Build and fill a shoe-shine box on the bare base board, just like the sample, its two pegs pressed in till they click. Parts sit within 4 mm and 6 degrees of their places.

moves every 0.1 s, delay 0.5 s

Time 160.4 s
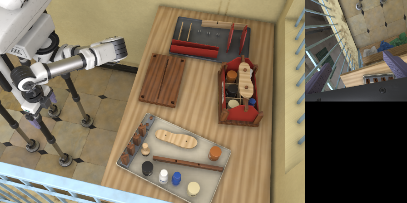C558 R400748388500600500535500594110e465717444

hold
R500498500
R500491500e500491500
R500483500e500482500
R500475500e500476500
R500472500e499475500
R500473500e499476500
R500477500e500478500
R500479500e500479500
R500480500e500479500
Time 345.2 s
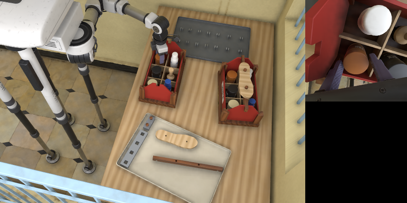C558 R512800502500600501529501404057e434744548

R502451491
R506458471500503500500
R510473451500505500500
R513487438500506501500
R514493434500506501500
R514495433499507500500e562492477
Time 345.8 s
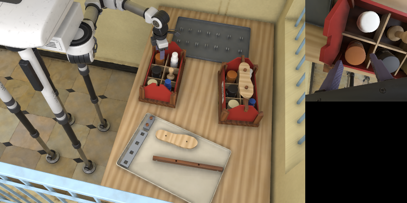C558 R513786501501600501530501404057e436738548

R514496434499507500500e561496473
R514497434499506500500
R514500434500506500500
R514504434500506500500
R514508435500507500500
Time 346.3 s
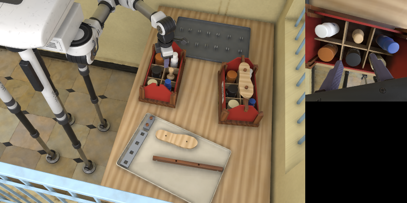C558 R519777471500600501520501402057e463730541

R514514436499507500500
R514519437499506500500
R513522437499506499500e537512448
R514523438500506499500e533514446
R514523438500506500500
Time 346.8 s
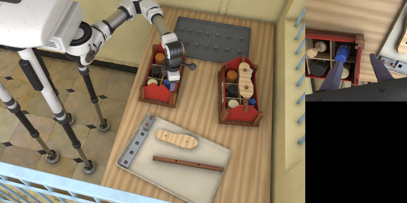C558 R526778437500600501508501400057e492727521

R514523438500506500500
R514524438499506499500
R514524439499506499500
R514524439499506500500
R514523440499506500500
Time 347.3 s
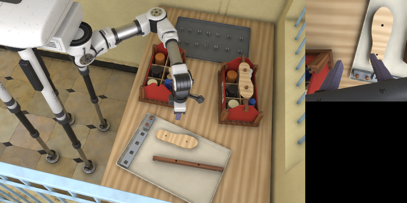C558 R532788408500600501499501400057e508731499

R513521446499505499500
R511517457500504499500
R507510475500503499500
R503504491
hold
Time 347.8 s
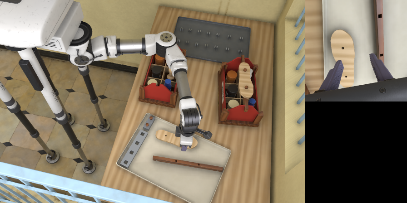C558 R539800373499600501487501401057e517738461

hold
hold
hold
R501500500
hold
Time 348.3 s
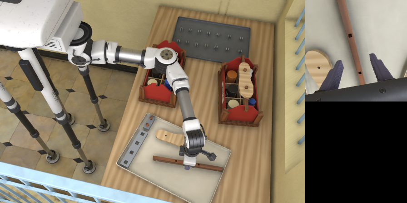C558 R541805361500600501483501402057e517740448

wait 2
R500512501500500500470
R500524501
R500529500
R500523499499500500500
R500513500
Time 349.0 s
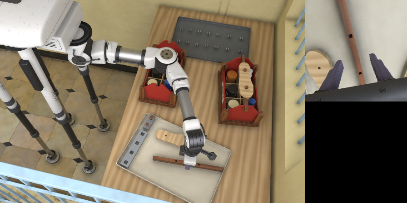C558 R541805361501600501483501401057e517740448

hold
hold
hold
hold
hold
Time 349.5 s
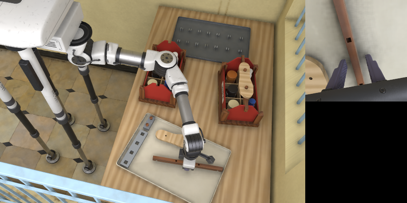C558 R542816361501600500483500401027e516745448

hold
hold
R499500499
hold
hold
hold
R500500500500500500473
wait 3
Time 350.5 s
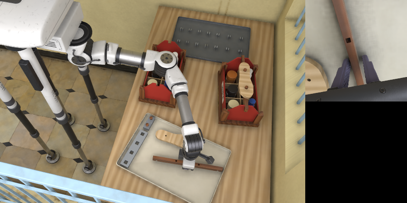C558 R541816361501600500483500401027e516745448

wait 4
R500491500
R499480503500501500500
R497467517500507500500
R494461533500513500500e503484537
R491458546500518501500e501481550
R489459552501520501500
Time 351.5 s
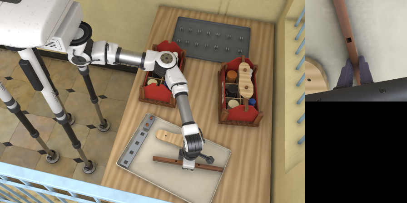C558 R541816361501600500483500401014e516745448

R488459554501521501500
R487459554500522500500
R488459555500522500500
R488460555501522501500
R488465557501523501500e480489550
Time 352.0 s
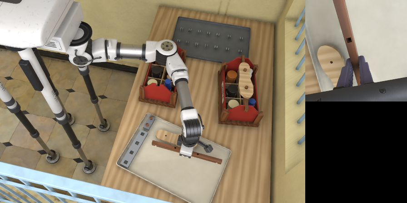C558 R539798375501600500464500407014e517736467

R487472559501524501500e476495552
R487484563500525501500
R486494566500526501500
R486499568500527500500e457499556
R485500568501527500500e451493554
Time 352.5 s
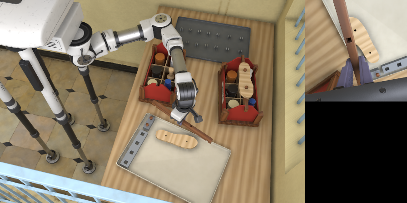C558 R533778403501600500432501427014e510726494

R485500567501527500500
R486500567500526501500e446506544
R486500567500526501500e440496540
R486501566501526500500e440498534
R487505557501523500500e448506526
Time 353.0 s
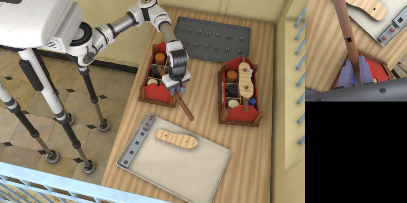C558 R526772435501600500407501464014e490726522

R490510545500518500500
R495508526500511501500
R498503510
hold
hold
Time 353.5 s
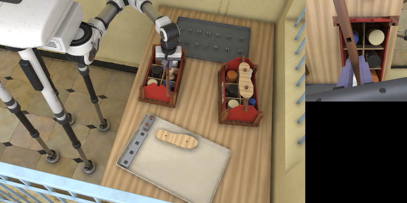C558 R520772466501600500400501505014e467726539

hold
R500501500
R501503500500500499500
R501505500
R500506500
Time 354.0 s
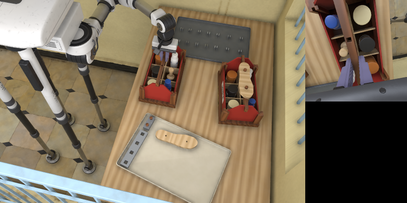C558 R517775478500600500403500522013e456730544

R500505500
R500503500
hold
hold
hold
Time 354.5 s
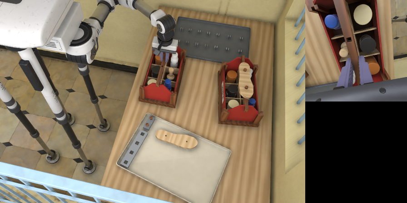C558 R517777478500600500403500522013e455731544

R500506500
R500512500
R500514500
R500511500
R500506500
hold
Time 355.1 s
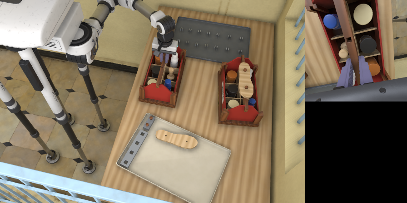C558 R517779478501600500403500522013e455732544

R500502500
hold
R500500500
hold
hold
hold
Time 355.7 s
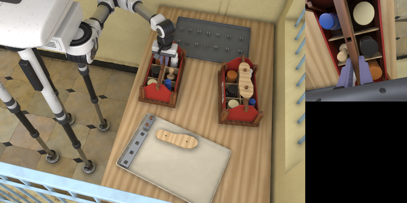C558 R517783478500600500403500522013e455734544

R500500500500500500510
hold
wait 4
R500488500500500500540
R500477495500498500500
R503476475500488500500
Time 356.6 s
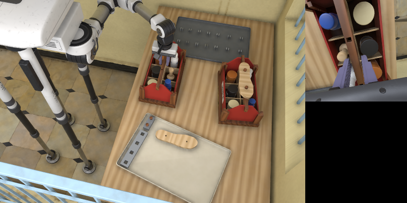C558 R517783478500600500403500522023e455734544

R506485452500476500500
R508493436500469501500
R508498430500466501500
R508503429500464500500
R508510429500465499500
R508522434499467500500
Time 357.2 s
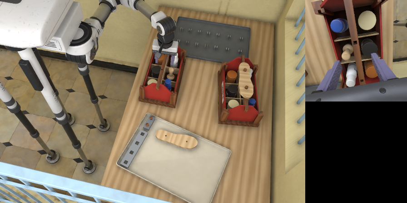C558 R518775472501600500401501512063e458730543

R508533438499469500500e545508453
R508540440499470500500e542516450
R507542440500470499500e538518449
R507542441500470499500
R507541442500471499500
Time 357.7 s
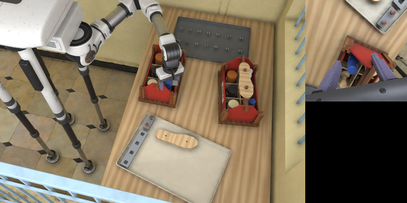C558 R522777437500600501411501454063e487720524

R507537448499474499500
R506531457499478499500
R503519475499487500500
R501507490500495500500
R501501500
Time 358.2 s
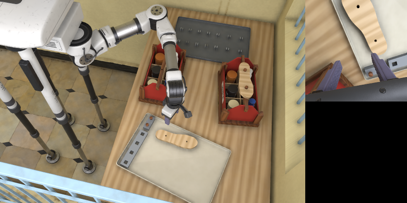C558 R525796406500600502447501415063e508726497

R501500501
hold
hold
hold
R501501501
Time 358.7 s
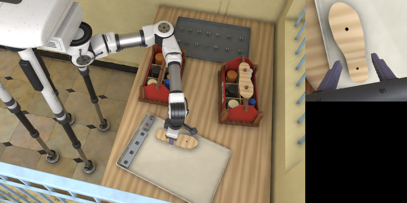C558 R527807391500600501470501404063e515732480

hold
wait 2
R500518500
R500533499
R500529499499499500500
hold
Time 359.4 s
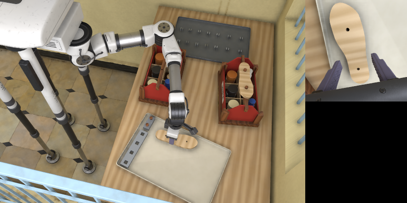C558 R527807392500600501470501405063e515733480

hold
hold
R500500500500500500460
R500500500500500500460
R500500500500500500460
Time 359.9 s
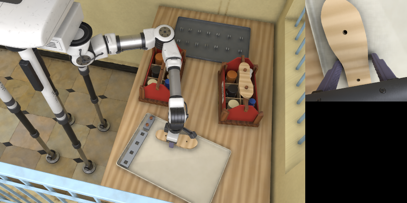C558 R527816392500600500471500404063e515737479

R500500500500500500460
R500500500500500500490
R500500500500500500490
R500500500500500500490
hold
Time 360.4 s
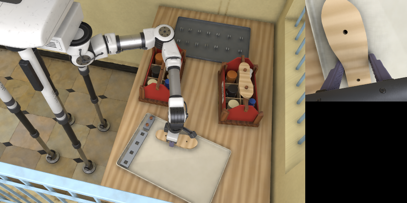C558 R527816392500600500471500404051e515738479

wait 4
R500491500
R500479502500501500500
R499461510500505500500
R498449520500510500500
R496442531500515500500e487472533
R495442539501519500500
R495443544501521500500
R495446546501522500500
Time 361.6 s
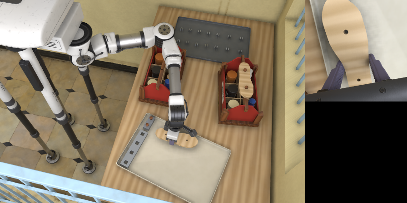C558 R527808393500600500469500405051e514733482

R493460553500525501500
R492475562500529501500
R492489569500533501500
R492497571501534500500
R492501572501535500500e449519550
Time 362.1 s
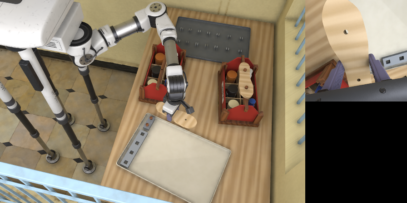C558 R525779412501600500440501420051e505719501

R492500572501535500500e445521546
R491500573500535500500
R491501571500534501500e439510534
R493506562501530501500e445499525
R495510550501524500500e456502517
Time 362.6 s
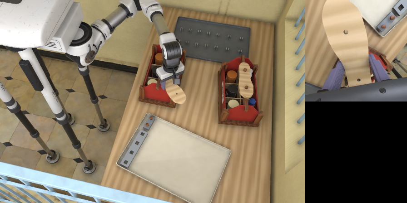C558 R521773442501600500409501459051e488720523

R497509530501514500500e475505509
hold
hold
hold
R500500500
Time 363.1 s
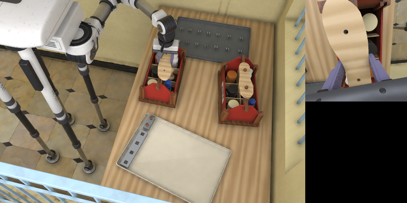C558 R517775479500600500402500518050e455728544

R500502500
R500504500499499500500
R500505500
R500506500
R500506500
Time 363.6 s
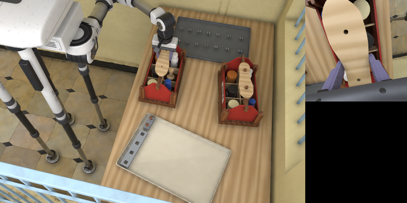C558 R517776482500600501403500522050e453728545

R500506500
hold
hold
R500502500500500500510
R500502500500500500509
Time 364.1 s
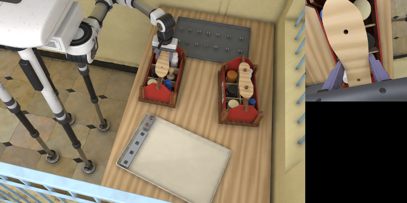C558 R517779482500600500402500522050e452730545

hold
hold
hold
hold
hold
hold
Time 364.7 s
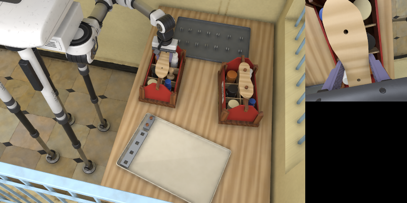C558 R517779482500600500402500522060e452730545

R500488500
R499477497
R494476479500498500500
R489484458500495500500
R485493443500494500500
R483498438500494500500
